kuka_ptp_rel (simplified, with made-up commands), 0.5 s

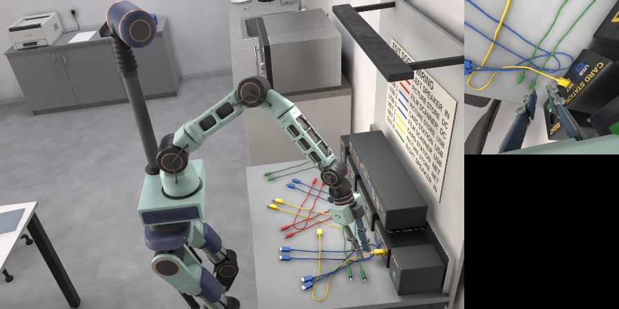R joints 1 51 -26 92 21 22 18, 611 -258 84, 25 -29 -92, 77 64 1, 27. Torso joints 397. Base. Camera 313 -1231 1160, -6 83 -55, 99 -2 -13

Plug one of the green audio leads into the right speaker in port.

PTP_REL {A1 -10.81, A2 9.97, A3 -18.17, A4 -7.19, A5 7.53, A6 17.80, A7 33.85}
GRIP(27.4)
